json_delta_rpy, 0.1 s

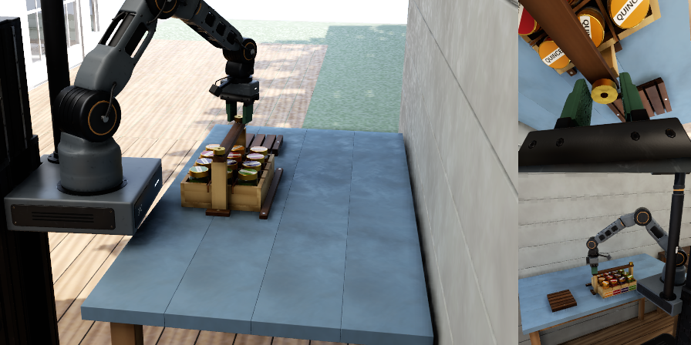R 356 407 965, 0 0 -100, -92 39 0, 38. Base. Camera 562 -1474 1492, -7 94 -34, 100 8 1

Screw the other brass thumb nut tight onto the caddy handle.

{"arm": {"position": {"x": 0.1, "y": 0.6, "z": -0.2}, "rotation": {"roll": -0.1, "pitch": 0.1, "yaw": 11.8}, "grip": 0.45}}
